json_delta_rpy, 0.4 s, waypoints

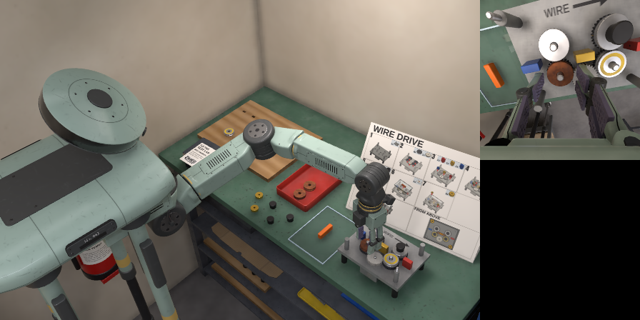R 648 -409 105, 0 0 -100, -14 -99 0, 50. Camera -168 -1031 1335, 42 62 -66, 77 -63 -10

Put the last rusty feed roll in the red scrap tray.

{"arm": {"position": {"x": 0.3, "y": -0.2, "z": -12.4}}}
